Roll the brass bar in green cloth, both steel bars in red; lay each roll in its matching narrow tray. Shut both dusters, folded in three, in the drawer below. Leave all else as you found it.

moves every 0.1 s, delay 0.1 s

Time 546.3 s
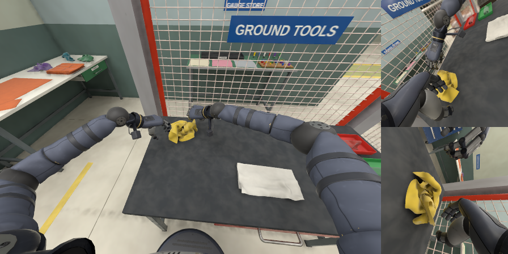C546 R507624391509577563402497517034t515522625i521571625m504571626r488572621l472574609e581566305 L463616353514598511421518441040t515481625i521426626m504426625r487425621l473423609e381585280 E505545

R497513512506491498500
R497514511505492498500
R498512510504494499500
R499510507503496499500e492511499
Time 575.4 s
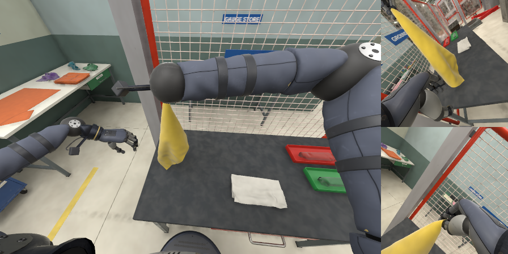C546 R479562347495593537487463592000t514549623i523554627m503545624r488547622l472549609e567521304 L425624336517599504404517476040t515481625i521426626m504426625r487425621l473423609e366570258 E505545

hold
hold
hold
hold
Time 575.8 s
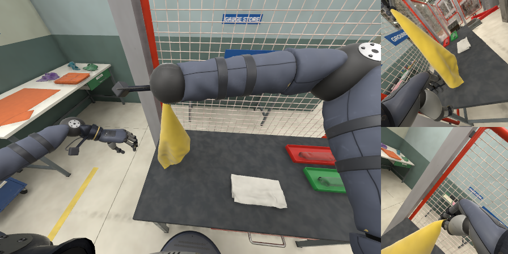C546 R479562347495593537487462592000t514549623i523554627m503545624r488547622l472549609e566521304 L425624336517599504404517476040t515481625i521426626m504426625r487425621l473423609e365570258 E505545

R501499500 L501499500
hold
L501500500
hold
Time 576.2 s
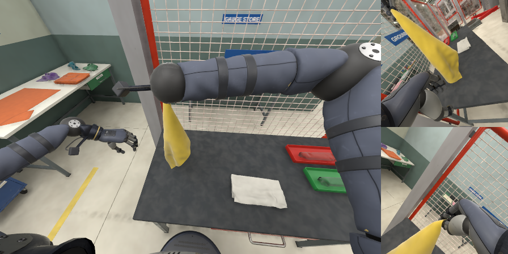C546 R479562347495593537487462592000t514549623i523554627m503545624r488547622l472549609e567521304 L425624336517599504404517476040t515481625i521426626m504426625r487425621l473423609e365570258 E505545

hold
hold
hold
R501508500500501500500
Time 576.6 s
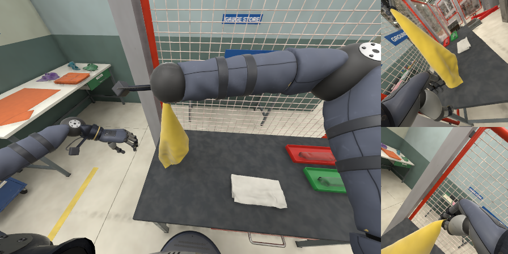C546 R479562347495593537487462592000t514549623i523554627m503545624r488547622l472549609e567521304 L425624336517599504404517476040t515481625i521426626m504426625r487425621l473423609e366570258 E505545

R502516500
R503521499500502500500
R506523499500503501500
R511523500500503500500
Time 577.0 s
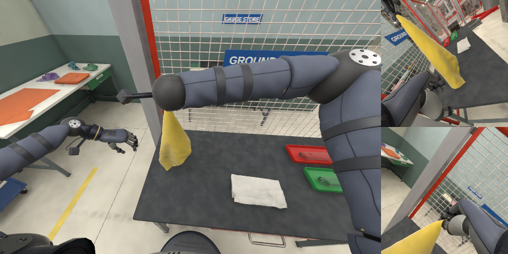C546 R480567347496593537489462592000t514549623i523554627m503545624r488547622l472549609e566524306 L425624336517599504404517476040t515481625i521426626m504426625r487425621l473423609e366570258 E505545

R515522500500503500500
R518520499500502500500e512508500
R521519500500502500500e515506499
R521518500500502500500
